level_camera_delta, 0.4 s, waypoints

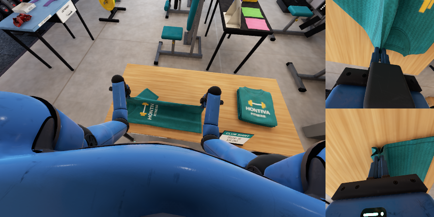R 324 790 397, 1 100 4, -14 4 -99, 4. L -295 789 488, 1 100 4, -15 4 -99, 8. Base. Camera 885, 0 90 43, 100 0 0

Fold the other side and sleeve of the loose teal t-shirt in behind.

R495463457508500499499 L492464458508500499501 B500500500
